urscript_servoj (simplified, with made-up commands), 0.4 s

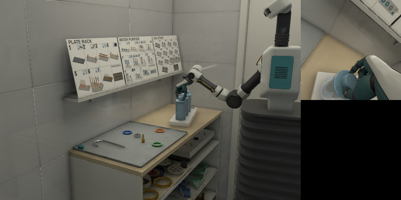R joints 32 15 92 2 -88 19, 572 -359 196, 0 0 -100, 93 -38 0, 19, tips 15 24 124, 17 72 125, 7 45 63, -10 43 56, -22 42 51. Torso joints 425. Base. Camera 85 1544 654, 34 -91 -24, -94 -35 0
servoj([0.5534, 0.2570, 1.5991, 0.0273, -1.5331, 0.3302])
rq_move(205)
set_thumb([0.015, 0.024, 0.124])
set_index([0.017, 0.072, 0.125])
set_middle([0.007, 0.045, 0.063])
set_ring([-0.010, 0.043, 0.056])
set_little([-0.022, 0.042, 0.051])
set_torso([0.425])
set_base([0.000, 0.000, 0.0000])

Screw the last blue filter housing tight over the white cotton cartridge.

servoj([0.6429, 0.0992, 1.4122, -0.4502, -1.6423, 0.8388])
rq_move(245)
set_thumb([0.019, 0.054, 0.114])
set_index([0.019, 0.042, 0.116])
set_ring([-0.010, 0.042, 0.056])
set_little([-0.021, 0.041, 0.052])
set_base([0.000, 0.000, 0.0003])
